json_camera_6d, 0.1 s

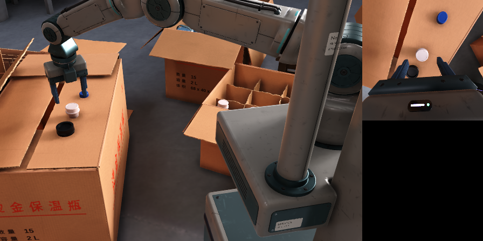R -339 -78 1125, -6 75 66, 86 -30 42, 75. Camera 1065, 0 -82 -57
{"arm": {"position": [-0.339, -0.078, 1.125], "rotation": [-0.511, -0.591, 0.623, 0.857, -0.299, 0.419], "gripper": 0.075}}

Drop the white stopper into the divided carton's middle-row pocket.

{"arm": {"position": [-0.341, -0.064, 1.139], "rotation": [-0.511, -0.591, 0.624, 0.857, -0.300, 0.419], "gripper": 0.075}}
